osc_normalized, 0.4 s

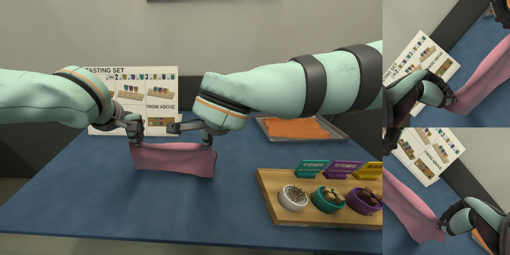R 538 -15 146, 0 1 -100, 100 -2 0, 0, tips 16 31 105, 18 43 103, 4 41 101. L 542 178 147, 0 0 -100, -100 2 0, 0, tips 16 -30 105, 18 -42 103, 4 -41 101. Base. Camera 265 7 410, 79 6 -61, 6 -100 -2

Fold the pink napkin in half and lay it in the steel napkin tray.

[0.005, -0.124, 0.153, -0.013, 0.000, 0.018, 1.00, 0.000, 0.000, 0.000, 0.000, 0.000, 0.000, 0.000, 0.000, 0.000, -0.016, -0.131, 0.149, -0.004, 0.001, 0.024, 1.00, 0.000, 0.000, 0.000, 0.000, 0.000, 0.000, 0.000, 0.000, 0.000, 0.000, 0.000, 0.000]
